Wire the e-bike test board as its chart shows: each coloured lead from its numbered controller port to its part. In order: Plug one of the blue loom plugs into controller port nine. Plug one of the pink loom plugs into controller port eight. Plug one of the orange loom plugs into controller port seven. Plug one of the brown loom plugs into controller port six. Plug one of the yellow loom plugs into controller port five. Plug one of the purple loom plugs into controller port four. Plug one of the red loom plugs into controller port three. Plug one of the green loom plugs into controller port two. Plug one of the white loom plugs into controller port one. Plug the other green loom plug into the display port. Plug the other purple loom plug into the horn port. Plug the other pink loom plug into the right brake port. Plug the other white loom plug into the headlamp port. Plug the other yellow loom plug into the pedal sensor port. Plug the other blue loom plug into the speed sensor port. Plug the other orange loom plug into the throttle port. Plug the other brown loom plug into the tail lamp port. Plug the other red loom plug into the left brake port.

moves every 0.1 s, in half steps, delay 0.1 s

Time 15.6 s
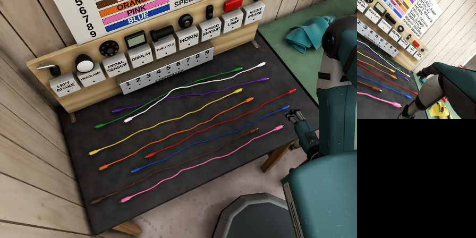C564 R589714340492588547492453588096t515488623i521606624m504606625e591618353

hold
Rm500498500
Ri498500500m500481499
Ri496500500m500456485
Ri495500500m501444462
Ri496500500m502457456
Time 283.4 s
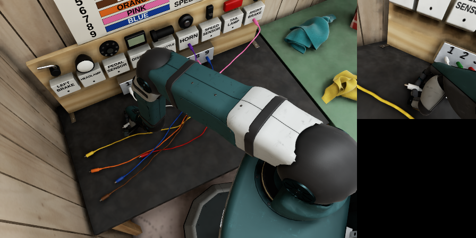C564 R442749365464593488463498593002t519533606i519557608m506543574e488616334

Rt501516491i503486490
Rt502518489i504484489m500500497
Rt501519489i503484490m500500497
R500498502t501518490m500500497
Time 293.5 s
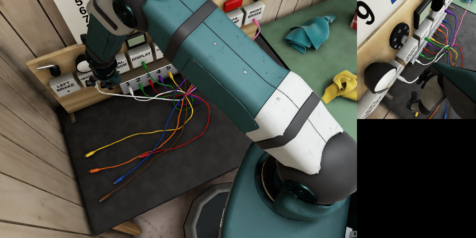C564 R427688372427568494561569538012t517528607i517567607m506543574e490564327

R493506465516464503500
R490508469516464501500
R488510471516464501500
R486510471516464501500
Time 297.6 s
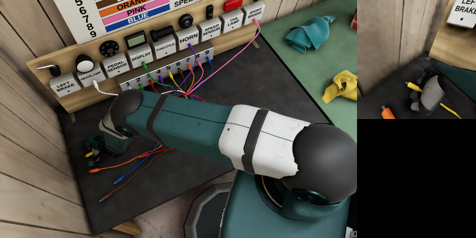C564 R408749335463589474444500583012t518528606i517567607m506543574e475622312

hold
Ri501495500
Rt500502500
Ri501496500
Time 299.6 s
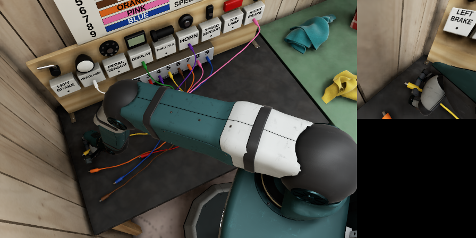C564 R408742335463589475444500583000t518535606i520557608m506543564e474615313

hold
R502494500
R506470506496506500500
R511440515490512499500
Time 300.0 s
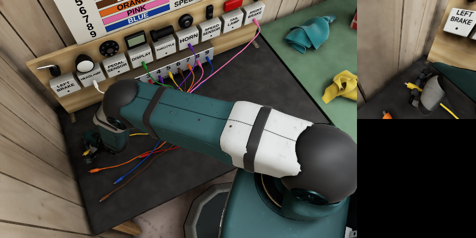C564 R408742335463589474444500583000t518535606i520557608m506544564e474614313

R515414519486518499500t501509495i500491494m500501499
R520400522484520499500t502511494i501489493
R522394526484522499500t502513493i502488492
R522396528482524499500t502514492i503486491
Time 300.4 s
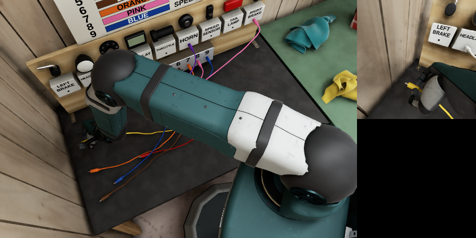C564 R411723339459586471456509589000t518535606i520556608m506545563e474597316

R526406530480528498500t502516491i502484490
R528416530478530498500t503518489i504483488
R530430532478532498500
R530442532478532498500t503519489i504482488
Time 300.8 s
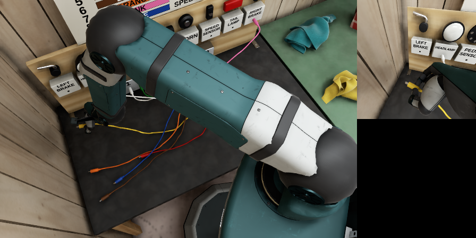C564 R416704345453582468474522594000t518536606i519556608m506545563e479576319

R530454532478532498500t502519489
R529464534480532498500
R529472534480532498500t502517490i504483489
R530480532480532498500t502515492i503485490
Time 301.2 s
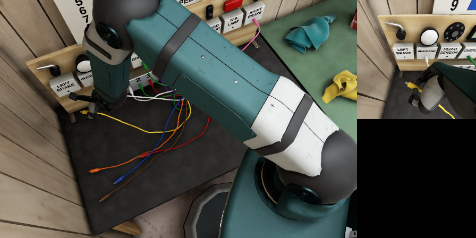C564 R422695351446577468496536593000t518536606i519556608m506545563e484566321

R530488532480534498500t501511495i502488493m500500499
R530492532482534499500t501508496i502491494
R531496533482534499500
R531498533482534499500t502509495i498491494
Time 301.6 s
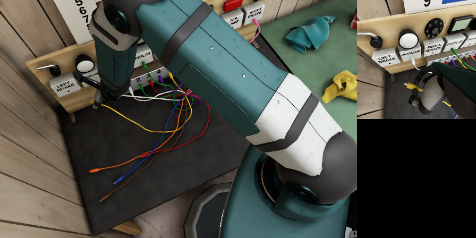C564 R427692357439574471516547587000t518535607i523556608m506545562e488562323

R529500534484534499500
R528500532484534499500
R530502532484534499500
R530502532484534499500
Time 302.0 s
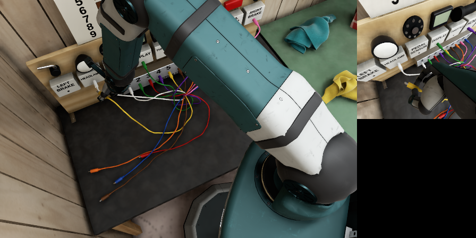C564 R434692365432571478538559571001t518535606i521556608m506545562e491561327

R531504533484534499500
R530506530486534499500
R530508532486536499500
R528512532486536499500
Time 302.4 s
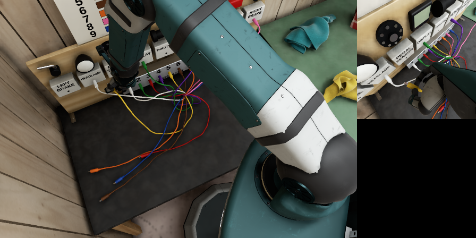C564 R440693371429569488554565553001t518535606i521556608m506545562e493562330

R525520536486534497500
R521526544486532497500t502511494i500489493m500500501
R510532549490526497500t502510495i500490494
R500536550494518498500t503512494i500488493
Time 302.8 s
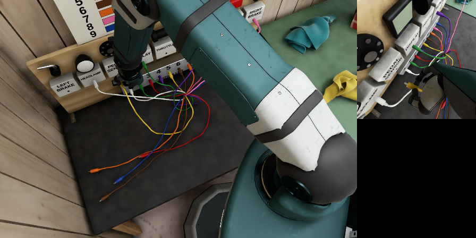C564 R444697378428569498565568534001t518535606i521556608m506545562e495566334

R493532542t503515492i500486491
R492522529500504500500t503516491
R495510516t502515492
R500502506t501511495i502490494m500500499
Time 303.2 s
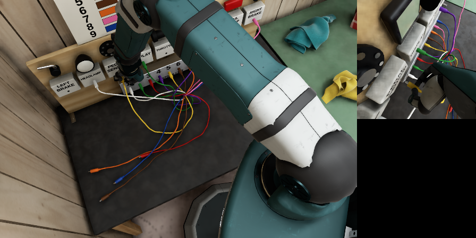C564 R442703388429570502568568526000t519536606i519556608m506545563e495575338

Rt501509496i502492495
hold
hold
hold
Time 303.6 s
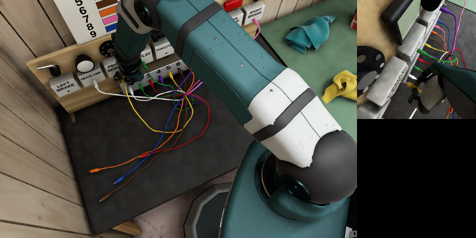C564 R443703388429570502568568526000t519535606i519556608m506545562e495575338

R500500500
R498500502500498500500
R497500508502494500500
R497500512502492500500
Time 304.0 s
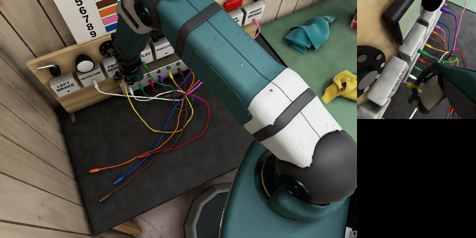C564 R442704388429570502568568527000t519535606i520556608m506545562e495575338

R497502512502494500500
R495502510
R496502506
R496506502
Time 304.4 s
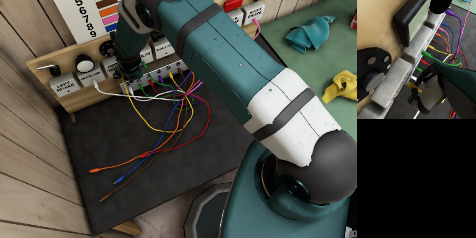C564 R442704390429570500567568530000t519535606i520556608m506545562e495577339

R498510500
R498510500
R498506502
R498500506t502510495i501489494m500500501
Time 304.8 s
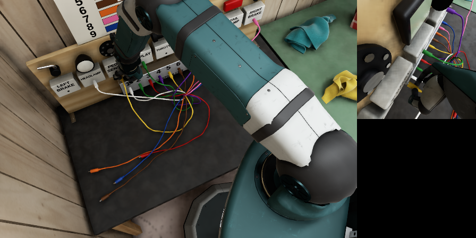C564 R441706390429570500567568530000t518535606i520556608m506545562e495578339

R497496508500498498500t503512493i502488492
R497494508t503514492i502486491
R497494508t503516491i503485490
Rt504518489i504483488
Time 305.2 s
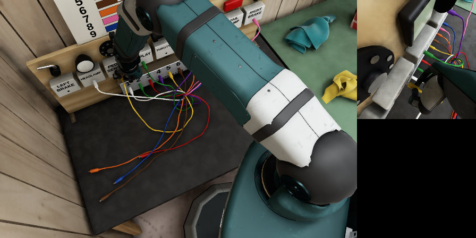C564 R441705391429570500567567531000t518535606i519556608m506545562e495579340

Rt504519489i504482487
hold
hold
hold
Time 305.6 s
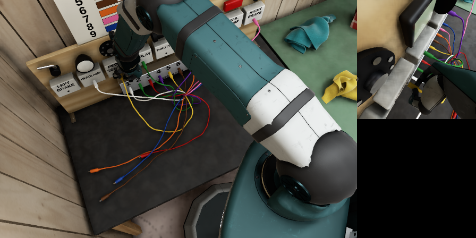C564 R441705391429570500567567531000t518536606i519556608m506545563e495578340

hold
R498498506
R495498510
R495498512
R493498515500502500500
R491498517
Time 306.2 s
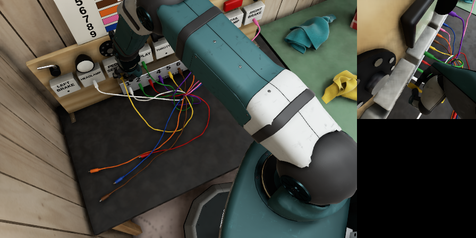C564 R441705392429571499567567531000t518536606i519556608m506545563e495579340

R490498519
R490498519
hold
Rt503519489i504482488
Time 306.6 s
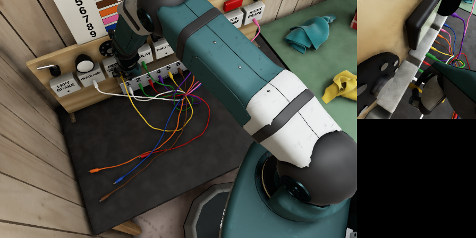C564 R440704393429571500567567530000t517536606i519556608m506545563e495580340

hold
hold
R495498508
R496498504
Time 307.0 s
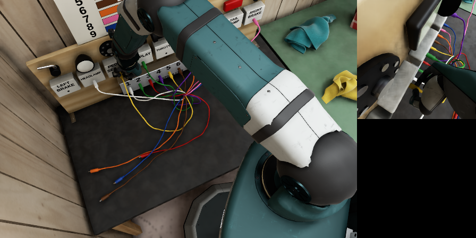C564 R440704393429571500567567530000t516536606i519556608m506545563e495580340

R498498502
Rt504517490i504483489
Rt502508496i502492496
Rt500499500i500501500
Rt500497501i500502500
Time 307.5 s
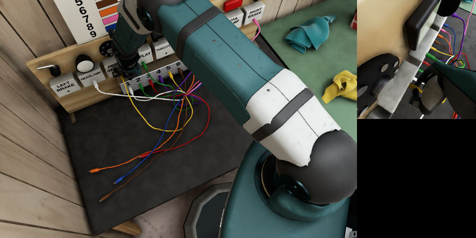C564 R440704393429571500567568530000t516536606i519556608m506545563e495579340

R496500504t500495501i499504500
Rt500491500i499510499m500499504
Rt500492500i498511499m500499506
Rt501497499i499506499
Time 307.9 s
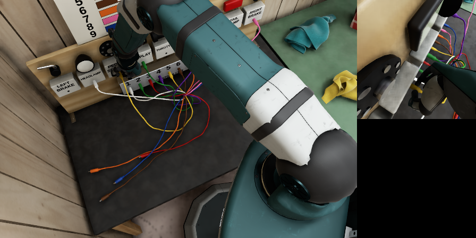C564 R440704394429570500567568530005t516532607i518559609m506545563e495579340

Rm500500506
R510488495m500500506
R525472488500502500500i500499500m500499505
R538452471
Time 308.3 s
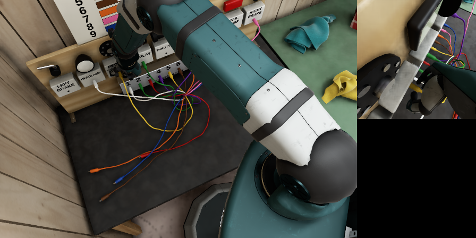C564 R440704394429571500567568530014t517527606i517567608m506544570e495578340

R542442453500500500500
R535448439504490500500
R524464430508476501500
R512484429512468501500
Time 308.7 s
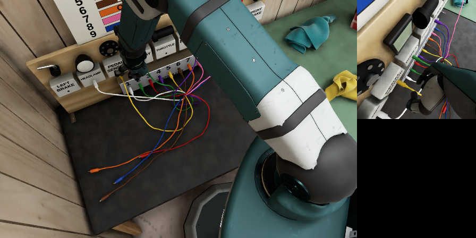C564 R448693385429570500566568532012t517527606i517567608m506543574e499563336

R501498436512466501500
R496508444514464501500
R494514445514464501500
R494516445514466501500
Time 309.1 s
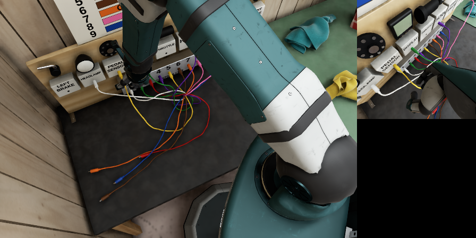C564 R450692371430570489556564553012t517527606i517567608m506543574e498558331

R496518448514466501500
R494518447516466501500
R494518449516466501500
R494518447516466501500
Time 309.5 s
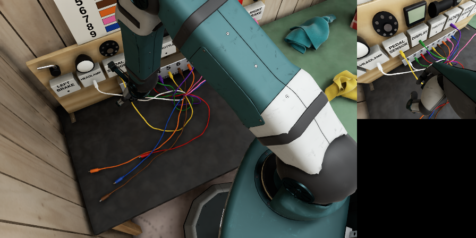C564 R449695360433572480540557572012t517527606i517567608m506543574e495559329

R494520447516466501500
R494520447516466501500
R494520449516468499500
R494518449516468501500
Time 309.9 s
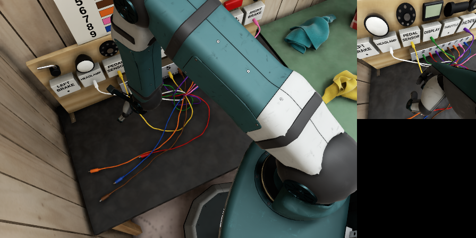C564 R448699350438574474523549584012t517527606i517567608m506543574e490562326

R494518447518468501500
R494518447518466501500
R494518447518468499500
R494518449518468501500
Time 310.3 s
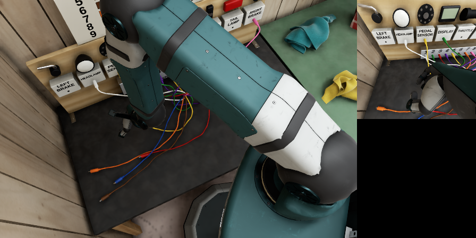C564 R448703339446578469498536593012t517527606i517567608m506543574e486566323

R494518449518468501500
R494518447518468501500
R494518447518468501500
R494522449518468501500
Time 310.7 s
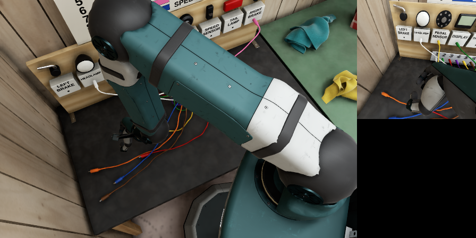C564 R447707330452582468479525594012t517527606i517567608m506543574e481571319

R494528449520468502500
R492538449520468504500
R492550449520470504500
R494566453516472501500
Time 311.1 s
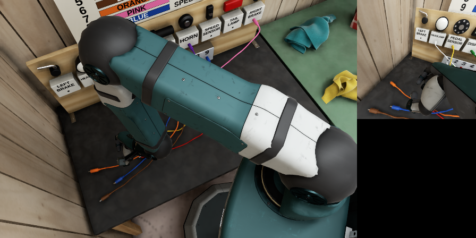C564 R446713318459586470455510589012t517527606i517567608m506543574e475579314

R493580461514476501500
R492586475510484503500
R493588487
R496572496
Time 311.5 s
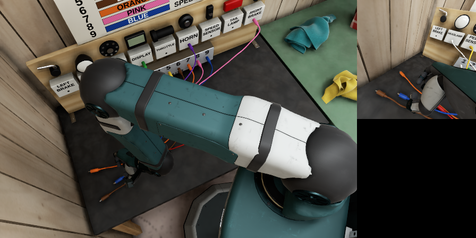C564 R445727311464589472441501581012t517527606i517567608m506543574e471597309

R498550500500500500500
R500526502
R500510502
hold
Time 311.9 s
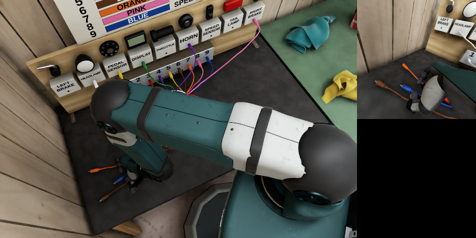C564 R444740310463589472439500580012t517527606i517567608m506543574e471608308

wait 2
R500500500
R496502500
R484510499502496498500t500503499i500496499m500500499
R474518498502494496500t500500501i500499500m500500501
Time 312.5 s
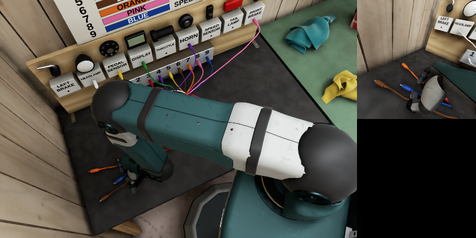C564 R443741310463589472439500580012t517527606i517567608m506543574e471608308

R474522498502494496500t501504499i501496498m500500499
R482524499502496498500t500500501i500499500m500500501
R490522499t500504499i500496499m500500499
R496518500t500499501i500501502
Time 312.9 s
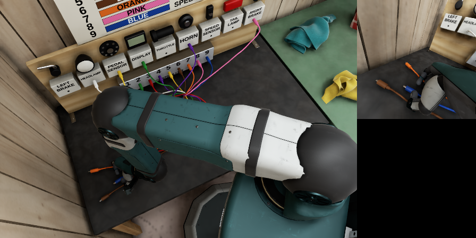C564 R439745310466590472436500577008t518530606i518563606m506543573e471612307

R500516500i500501501m500501501
R500512502
R502510502
hold
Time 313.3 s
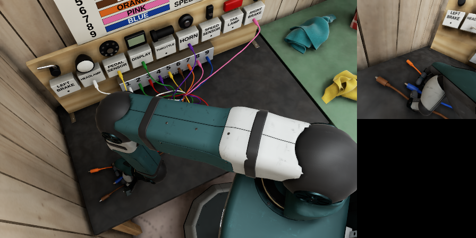C564 R438749310466590472436500577009t518530606i518564608m507544574e471615306

R500504500
Rt499505500i500495500
hold
hold
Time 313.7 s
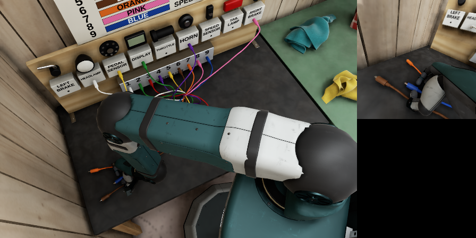C564 R438749310466590472436500577008t518530606i518562608m507544574e471615307

Ri500495500
Ri500495500
Rt499503500
Rt500504498i501496498m500500499
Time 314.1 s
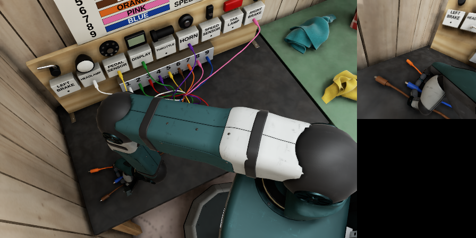C564 R438749310466590472436500577003t518533607i518557608m507544574e471615307

Rt500512494i502489494m500500497
Rt502519489i504483489
Rt502519489i504483489m500500497
Ri504483489m500500497
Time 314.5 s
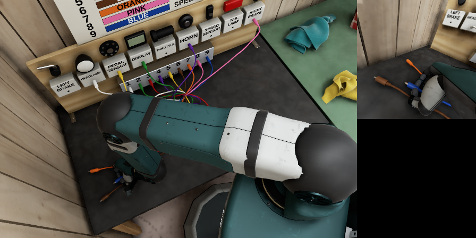C564 R438749310466590472436500577000t518535606i519556607m507544572e471615307

R500498500t502519489m500500497
R500494500m500500497
R500488500m500500497
R500480500t501515492i503485491m500500497
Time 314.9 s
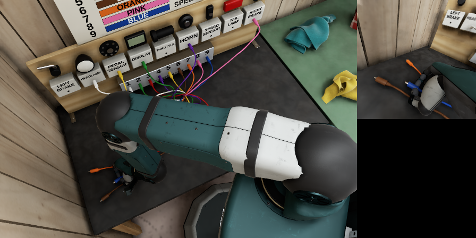C564 R438748310466590472436500577000t518535606i519556607m507544568e471615307

R500470498t500510495i502489494m500500497
R500468500t501508496i502491495m500500497
R500480500t501509496m500500497
hold
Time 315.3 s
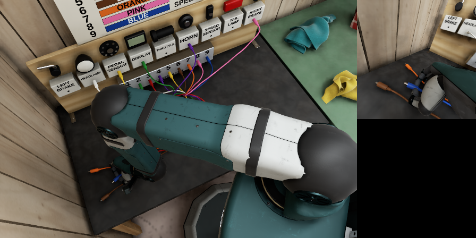C564 R438743310466590472436500577000t518535606i520556608m507544565e471610307

R500500498
hold
R504492502
R511466513498506498500
R520438524496512498500
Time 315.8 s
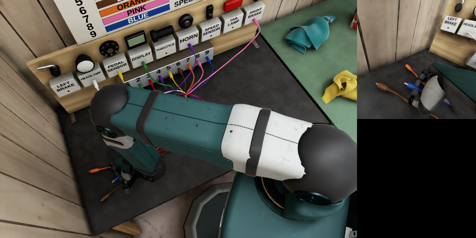C564 R438742310466590472436500577000t518535606i520556608m507544563e470608307

R528418532494516498500t501510495m500501500
R533408537494516498500t501512494i501489494
R535404541492518497500t502514492i502487492
R537406543492520495500t502516491i502485491
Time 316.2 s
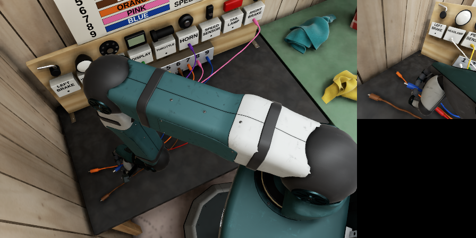C564 R444726316465589472444504583000t517535606i519556608m507545563e472592313

R542410550490524495500t503518490i504484490
R548416556490528497500t503519488i504482488
R553426562490530497500
R559438567488532495500t503519488
